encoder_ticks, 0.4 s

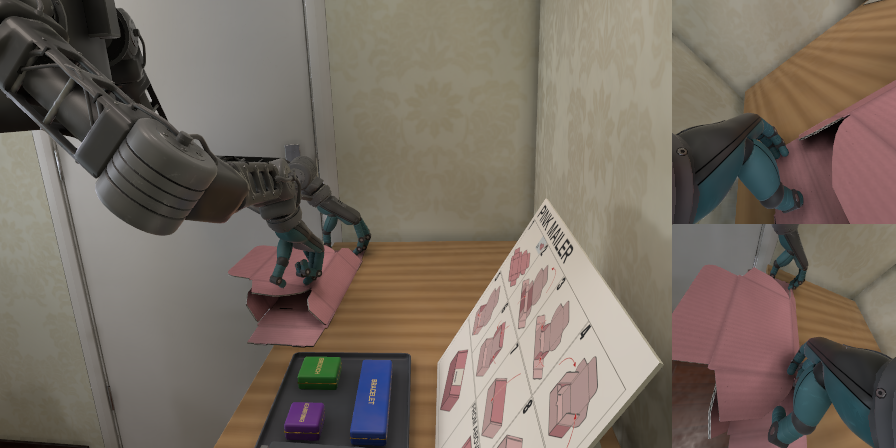R joints 47 34 -89 107 37 -61 37, 381 -33 877, -20 -18 -96, 70 66 -27, 33, tips 15 13 109, 15 79 110, 6 44 74, -10 40 66. L joints 2 29 -19 93 24 -50 6, 512 265 835, -2 1 -100, -97 23 2, 52, tips 16 -6 124, 21 -71 123, 4 -77 123, -12 -82 122. Torso joints 658. Base. Camera 397 -1003 1283, 7 96 -28, 99 -10 -7
2587,2438,1040,3262,2466,1350,2467,33,15,13,109,15,79,110,6,44,74,-10,40,66,2072,2375,1834,3109,2324,1477,2115,52,16,-6,124,21,-71,123,4,-77,123,-12,-82,122,658,0,0,2048

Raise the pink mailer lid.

2541,2527,1077,3372,2364,1388,2568,36,15,13,109,15,85,112,6,44,74,-10,40,66,2068,2366,1824,3080,2313,1485,2113,53,15,-13,124,21,-81,126,4,-82,125,-12,-82,122,656,0,0,2048
